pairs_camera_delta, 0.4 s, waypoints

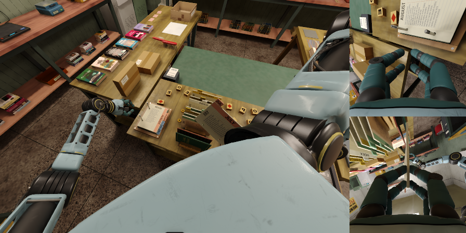R 276 70 470, -87 -9 48, -44 56 -70, 0, tips 19 -6 130, 19 8 131, -19 6 130, -19 -7 130. L -275 -54 712, 33 -4 94, -14 99 9, 11, tips 19 13 131, 19 -14 131, -19 -14 131, -19 14 131. Base. Head -30 60. Camera 739, 0 -50 -87

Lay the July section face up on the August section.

R: position x=-128 y=-8 z=+35 rotation rx=-8.9 ry=-14.8 rz=+23.2 thumb thumb_x=+0 thumb_y=+27 thumb_z=-20 index index_x=+0 index_y=-41 index_z=-35 middle middle_x=+0 middle_y=-39 middle_z=-34 ring ring_x=+0 ring_y=+39 ring_z=-32 | L: position x=+0 y=+0 z=+0 grip=+1 thumb thumb_x=+0 thumb_y=+0 thumb_z=+0 index index_x=+0 index_y=+0 index_z=+0 middle middle_x=+0 middle_y=+0 middle_z=+0 ring ring_x=+0 ring_y=+0 ring_z=+0 | base forward=+0 left=+0 turn_left=+0.0
